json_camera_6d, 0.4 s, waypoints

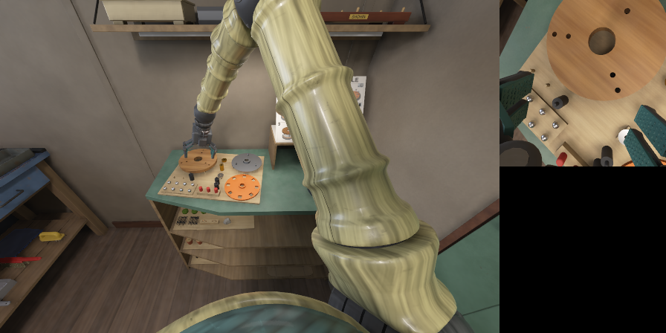R -247 -57 844, -29 70 65, 92 2 39, 112. Camera 614, 0 -78 -63
{"arm": {"position": [-0.247, -0.057, 0.844], "rotation": [-0.264, -0.714, 0.649, 0.920, 0.016, 0.391], "gripper": 0.112}}

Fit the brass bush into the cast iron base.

{"arm": {"position": [-0.144, -0.079, 0.860], "rotation": [-0.164, -0.620, 0.767, 0.986, -0.095, 0.133], "gripper": 0.112}}
